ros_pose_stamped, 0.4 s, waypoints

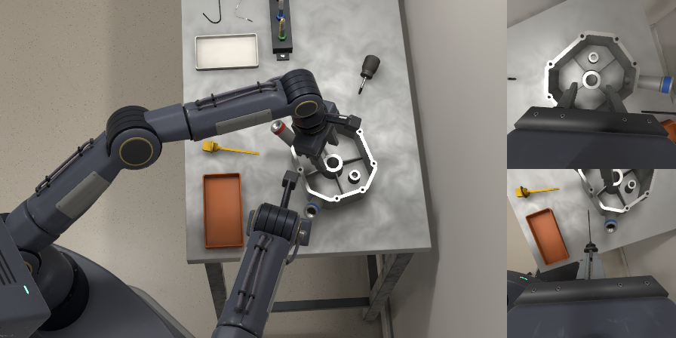R 438 -162 929, 27 14 -95, 52 -85 2, 4. L 635 -111 871, 9 -29 -95, -96 -29 0, 52. Camera 44 -463 2459, 27 26 -93, 67 -74 -1
right_pose: {position: {x: 0.4383, y: -0.1618, z: 0.9286}, orientation: {x: -0.951, y: -0.268, z: -0.150, w: 0.032}}
right_gripper: {position: 0.0045}
left_pose: {position: {x: 0.6349, y: -0.1114, z: 0.8708}, orientation: {x: 0.793, y: -0.589, z: 0.125, w: 0.092}}
left_gripper: {position: 0.0524}

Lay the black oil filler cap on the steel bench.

right_pose: {position: {x: 0.4627, y: -0.1234, z: 0.8552}, orientation: {x: -0.888, y: -0.335, z: -0.296, w: 0.112}}
right_gripper: {position: 0.0005}
left_pose: {position: {x: 0.6350, y: -0.1011, z: 0.9177}, orientation: {x: 0.873, y: -0.453, z: 0.169, w: 0.059}}
left_gripper: {position: 0.0424}
